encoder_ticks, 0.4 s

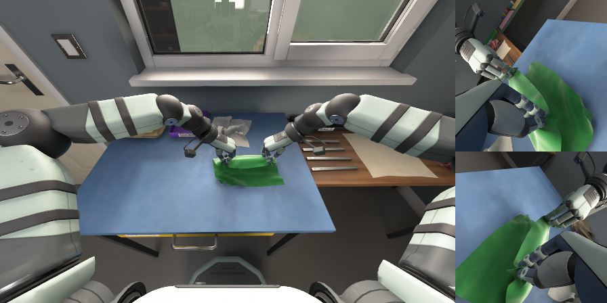R joints 126 46 58 100 43 -42 -109, 470 -153 900, 0 -1 -100, 1 100 -1, 0, tips 12 34 105, 17 44 106, 3 45 107, -10 38 102. L joints 119 28 68 99 38 -31 -91, 464 6 900, 1 0 -100, -1 100 0, 0, tips 12 -34 104, 19 -42 106, 4 -43 106, -11 -38 103. Torso joints 598. Base. Head 0 49. Camera 133 -1 1329, 66 0 -75, 0 -100 0
3484,2567,2708,3186,2542,1567,807,0,12,34,105,17,44,106,3,45,107,-10,38,102,3407,2362,2824,3175,2475,1694,1011,0,12,-34,104,19,-42,106,4,-43,106,-11,-38,103,598,0,0,2048,2048,2602

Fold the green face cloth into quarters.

3473,2617,2720,3268,2548,1618,816,0,14,50,98,17,34,102,4,38,103,-10,39,102,3396,2385,2826,3256,2462,1754,1039,0,14,-48,99,17,-34,103,4,-37,103,-10,-39,102,597,0,0,2048,2049,2602
